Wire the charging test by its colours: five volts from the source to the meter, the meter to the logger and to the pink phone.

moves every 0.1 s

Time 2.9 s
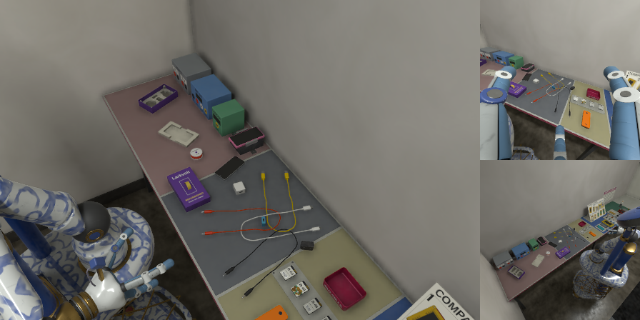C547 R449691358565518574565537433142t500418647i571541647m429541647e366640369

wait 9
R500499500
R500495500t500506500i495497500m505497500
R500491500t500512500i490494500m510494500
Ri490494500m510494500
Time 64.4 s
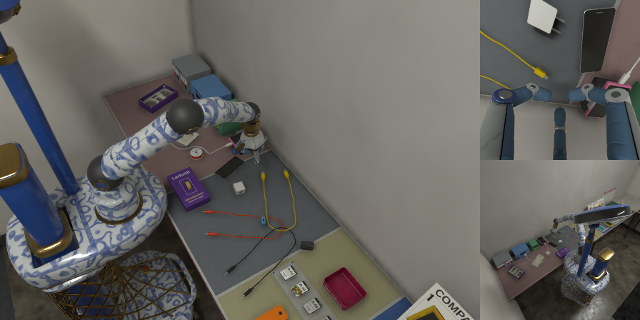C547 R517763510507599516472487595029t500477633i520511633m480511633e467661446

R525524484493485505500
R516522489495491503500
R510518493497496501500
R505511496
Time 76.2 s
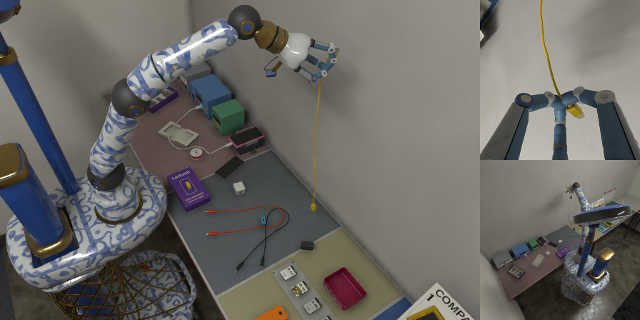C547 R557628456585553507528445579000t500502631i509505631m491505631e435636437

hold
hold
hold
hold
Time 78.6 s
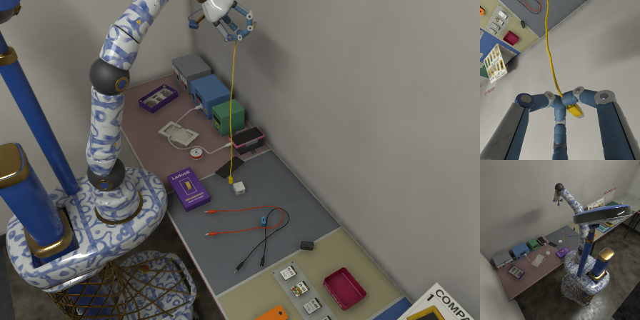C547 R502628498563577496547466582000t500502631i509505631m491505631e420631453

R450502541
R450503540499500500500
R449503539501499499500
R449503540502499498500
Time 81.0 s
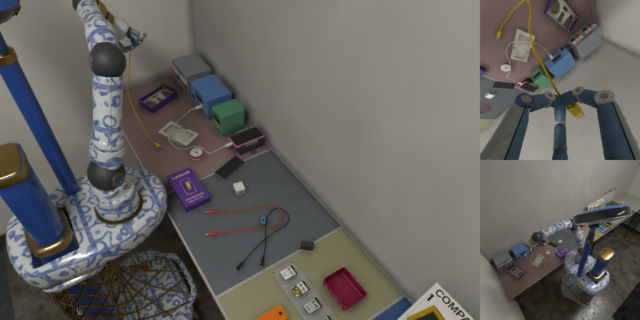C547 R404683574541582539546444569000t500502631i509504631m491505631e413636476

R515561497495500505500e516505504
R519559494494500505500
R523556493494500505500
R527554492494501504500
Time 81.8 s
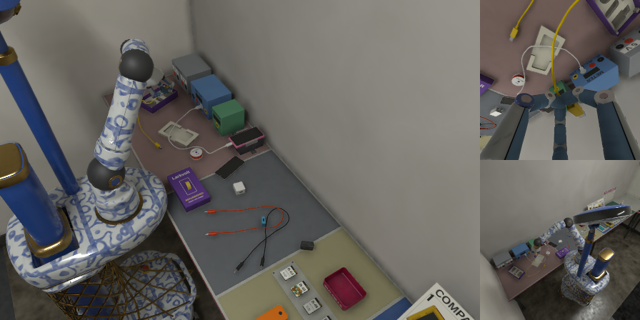C547 R426733568531593522553464577000t500502631i509504631m491505631e430644483

R534552488493501504500e527521511
R534553488493500504500
R533553488493500505500
R531552489494501505500
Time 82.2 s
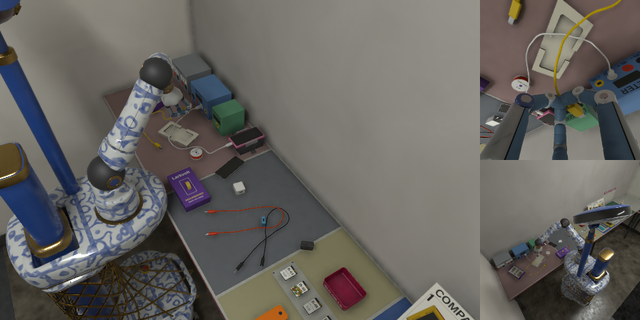C547 R439754563526596512555475580000t500502631i509504631m491505631e442655488

R527547492495500504500e524530510
R523542494495500503500e522530510
R521533498496500503500
R519523502498500502500
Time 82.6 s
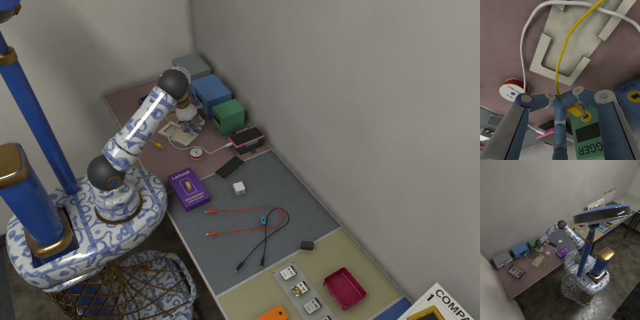C547 R451776560519598503557487581000t500502631i509504631m491505631e451667492

R518515505499500501500
R517510507t500515486i479490482m520488481
R515506508t500511490i484492487m516490486
R513503507t500508493i488495492m512493491
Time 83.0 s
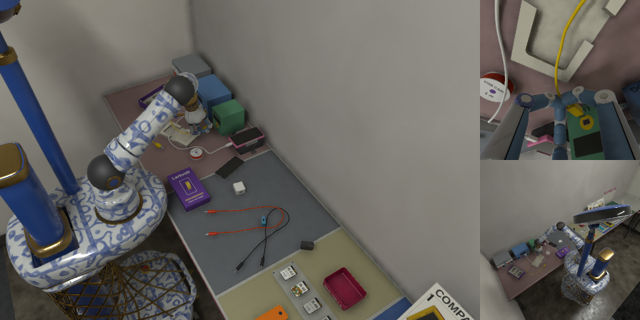C547 R459781563518598502557488581000t500502632i509504631m491505632e454674494

R507501504
R503500501m512493491
hold
hold
R500500500
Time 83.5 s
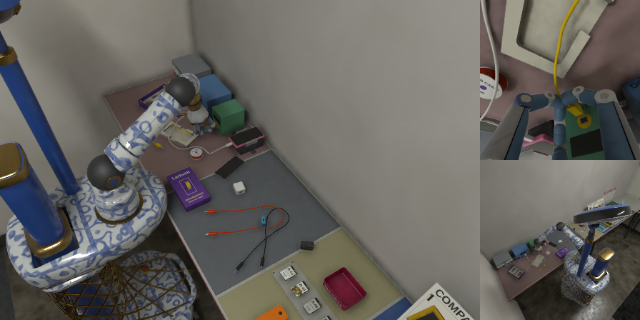C547 R461781564518598502557488581000t500501632i510504631m491505632e455675495

R501500501
hold
hold
hold
R503499501497503496500
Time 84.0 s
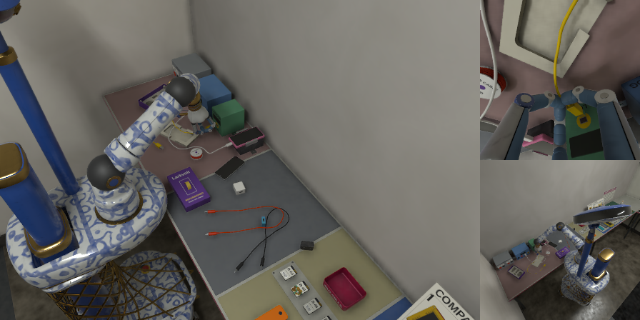C547 R461781564518598502557488581000t500501632i510504631m491505632e455675495

R505499502494505492500
R503499502495503494500t500509492i486494490m513493490
R502499501497501497500t500508493i488495492m512493491
hold
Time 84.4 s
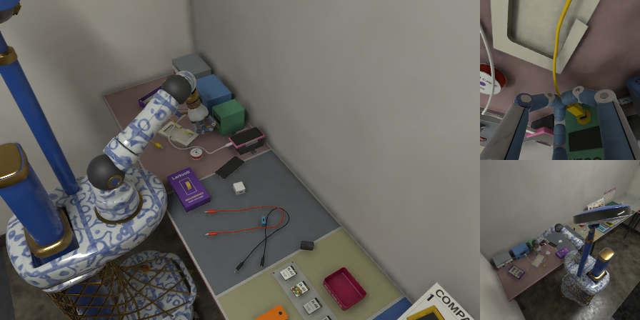C547 R463781565526597495560488579000t500501632i510504631m491505632e451676500

hold
hold
hold
R501500500500501500500
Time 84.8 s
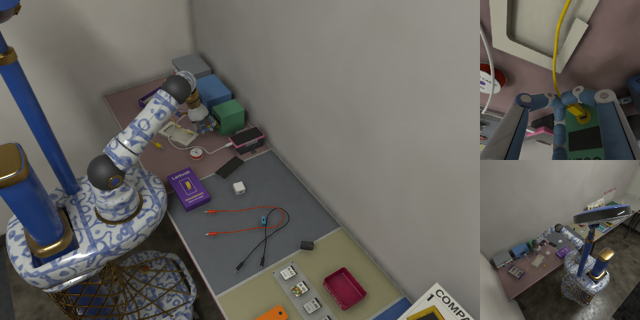C547 R463781565526596494560489579000t500501632i510504631m491505632e451677500

R502499500
R503500500
R504500501
R504500502
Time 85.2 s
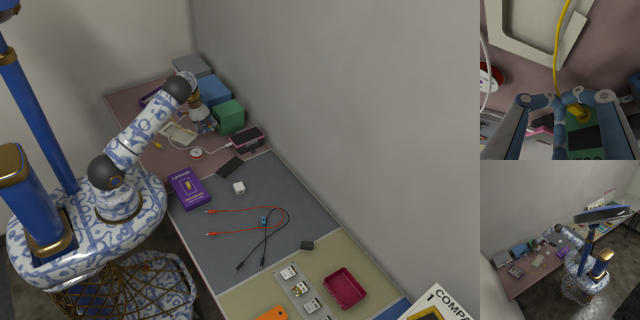C547 R464781565526596494560489579000t500501632i510504631m491505632e451677500

R504500502
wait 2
Rt500510492i486494490m513493490
Rt500511490i484493488m516491487
R501500500501500499500t500514487i480491483m519489483
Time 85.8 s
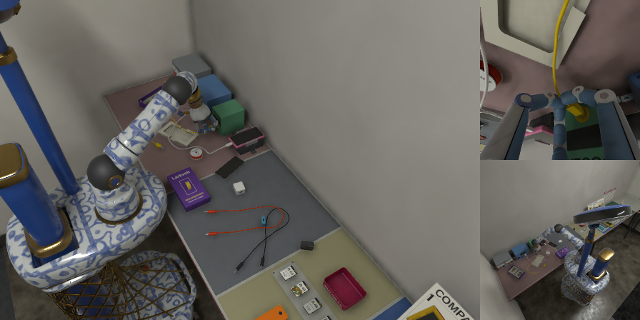C547 R465781566526596494560489579000t500501632i510503631m491505632e451678500

R503500501502502497500t500516485i478490481m521488480
R504499502503503494500t500517483i477489478m523487477
R507499503504503492500t500518482i476488476m524487475
R510500504504503493500e497500502
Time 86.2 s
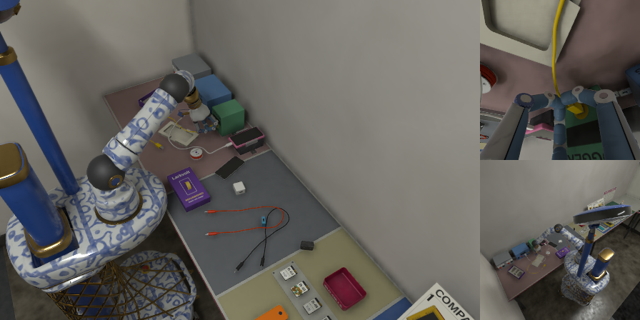C547 R466781566533594497562481576000t500501632i510503631m491505631e449676501

R511500506503502496500i476489477m524487476
R513500506501501498500
hold
R509500504
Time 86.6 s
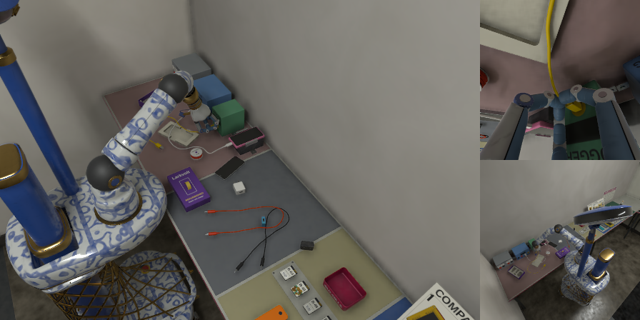C547 R468781567536593499562477575000t500500631i510500631m491504631e449677501

R509500504
hold
hold
R504500501t500516485i479492480m521489479
R501500500t500501494i490498491m510496490
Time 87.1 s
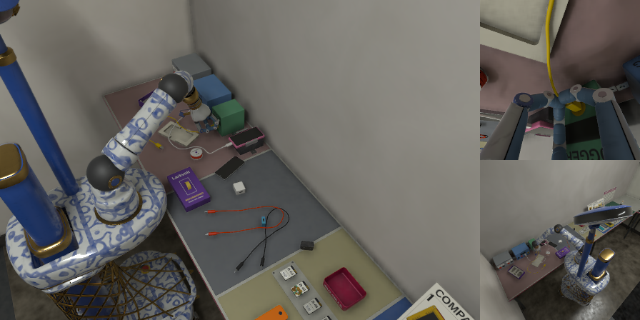C547 R468781567537593499562476575000t500500631i510500630m491504631e449676501

R501500500t500484500i505506500m495504499
Rt500481502i510509502m489508501
Rt500477504i511512503m490508503
R500498499t500482502i508515504
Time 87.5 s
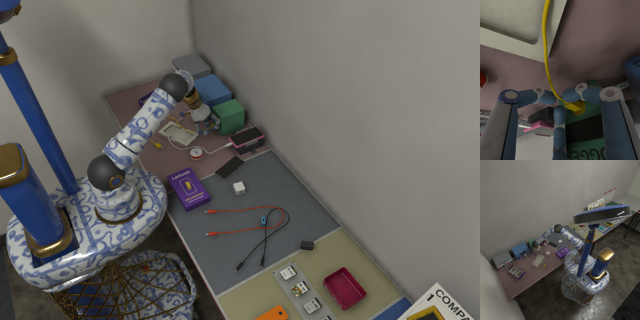C547 R468781567537593499562476575021t500482633i518506631m484509631e449676502

R494488496t500493500i503507502
R487476493t500501499i500502501m498502501
R480468490501502501500
R474465488503505503500i499498500
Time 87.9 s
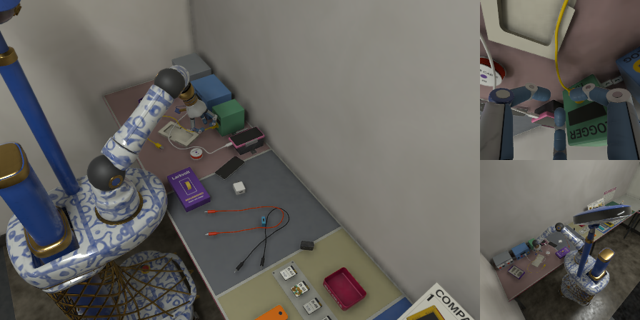C547 R463772565536593499563476574031t500476632i521512633m480511633e446668498

R469468487509510506500e494467475
R466474486515516509500
R464483487517520512500i499500500
R461490489516523513500
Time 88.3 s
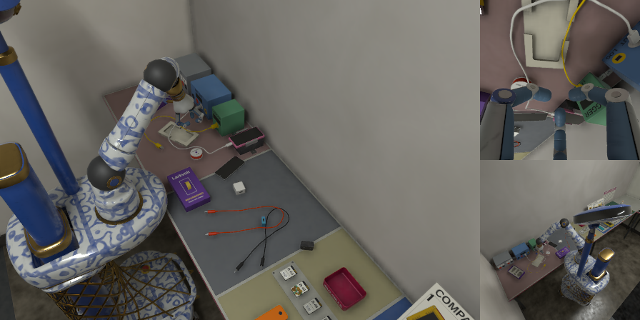C547 R451762560528595509577472557030t500477632i520511633m480512633e442654487

R461495490513525512500m500499500
R461498490509527512500
R461501491504527511500e488493500
R462505492499527510500e491500507
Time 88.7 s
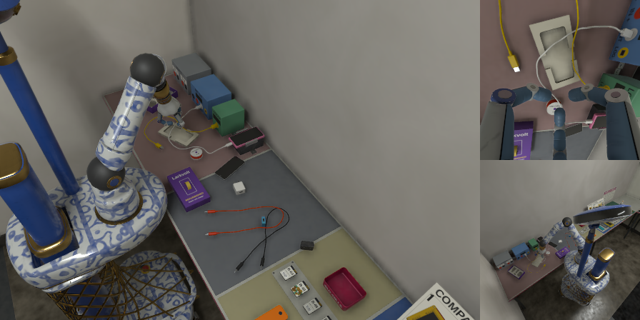C547 R432760554516597516597482514029t500477632i519512633m480511633e435647483

R463511492495526509500e493506516
R466516492491523507500
R473521493490519506500
R479523494492515505500
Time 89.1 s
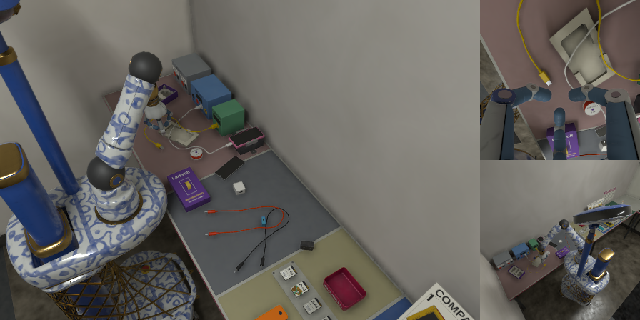C547 R417767550509600501598491481029t500477632i519512633m480511633e433651492

R485520495495510503500
R490516497498505501500
R494510498
R498504499
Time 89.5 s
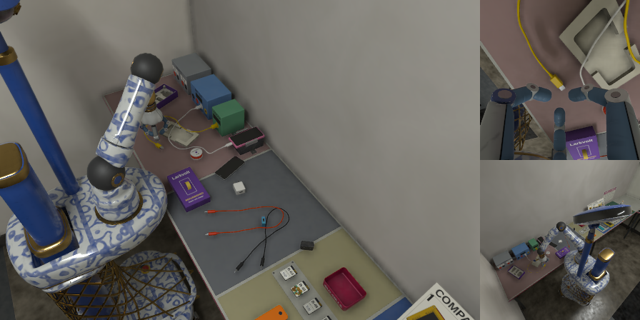C547 R412774549506600495595493471029t500477632i519512633m480511633e432656497

hold
R500500500
hold
hold
R494509502500499500500
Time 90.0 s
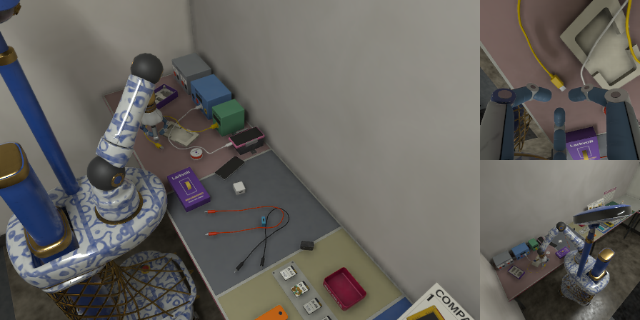C547 R412774549506600495596493472029t500477632i519512633m480511633e432656497

R488518504
R487523504500498500500
R490523503e498516515
R495518502
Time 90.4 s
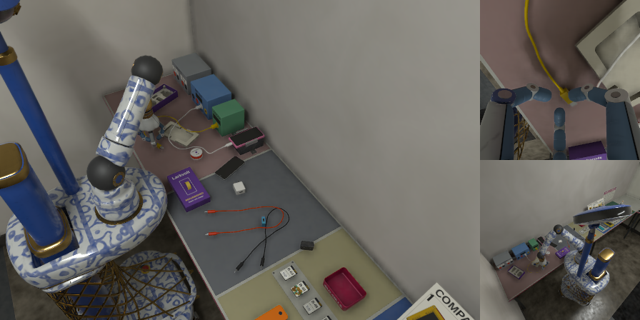C547 R407784550506600495596493474029t500477632i519512633m480511633e430662504

R499513501
R500507499
R499503499
R500501500
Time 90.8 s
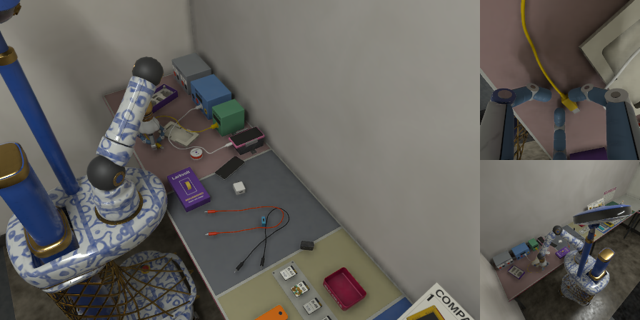C547 R406787550506600495596493474029t500477632i519512633m480511633e429664506

hold
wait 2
R500502500
R501505500
R501505500
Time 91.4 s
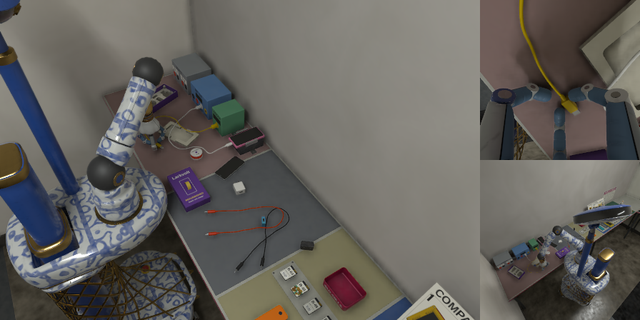C547 R407788550506600495596493474029t500477632i519512633m480511633e429665506

R500503500
hold
R500501500
hold
Rt500500501
Rt500502501i497498500m503499500
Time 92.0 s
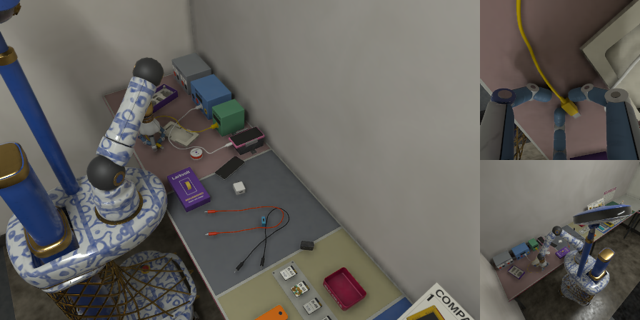C547 R407789551506600495596493474029t500478632i519511633m480511633e429665507

Rt500504501i496497500m505498500
Ri495497500
R500502499t500504501i495497500m505498500
Rt500503500i495497500m504497500
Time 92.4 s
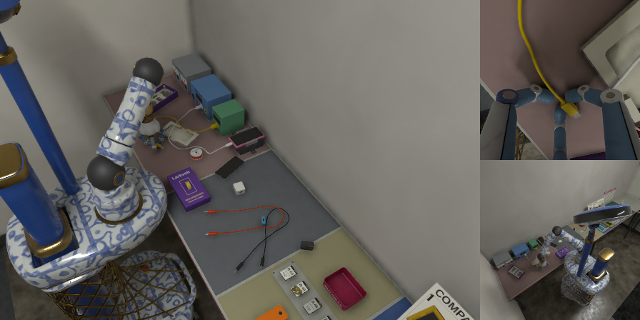C547 R407789550506600495596493474019t500483632i515508633m485509633e429665507

Rt500503501i500500499m500500499
R501502500t500503500m500500499
R500503500t500504500
hold
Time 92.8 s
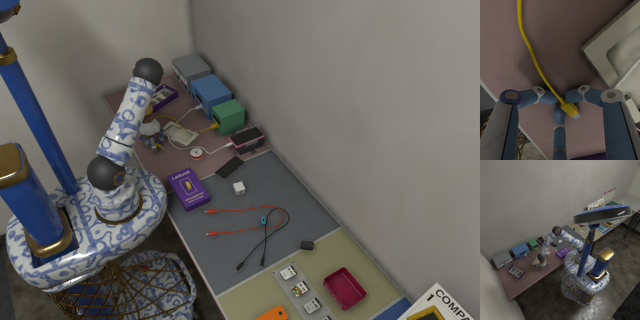C547 R406790551506600495596493474017t500487631i515509632m484509632e429666507

Rt500503501
Rt500503501
hold
Rt500503501
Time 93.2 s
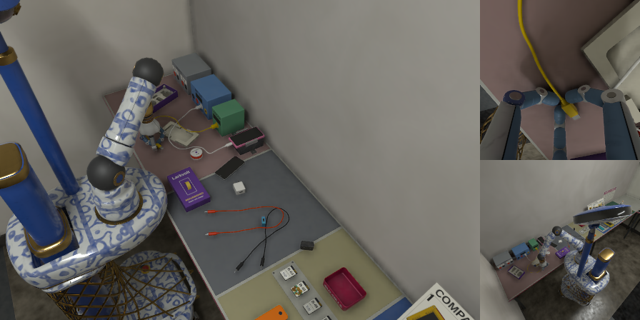C547 R406790551506600495596493474014t500490631i515509632m484509632e429666507

Rt500503501
Rt500503501
Rt500503501
Rt500503501
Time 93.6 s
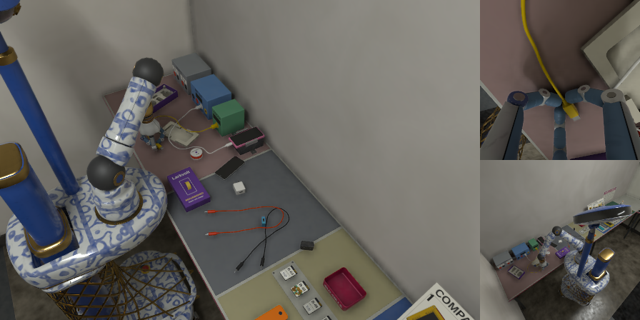C547 R407790551506600495596493474011t500495631i515509632m485509632e429666507

Rt500503501
Rt500503501
Rt500504501
Rt500505496i491495495m510495494
Rt500512490i481489486m520489485
